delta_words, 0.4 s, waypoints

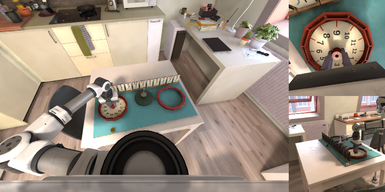R -221 643 378, 0 100 0, 98 -1 21, 27. Base. Head 0 54. Camera 1425, 0 81 59, 100 0 0

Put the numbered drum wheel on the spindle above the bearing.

R right 21 up 68 away 9 tipaway 0 close 27
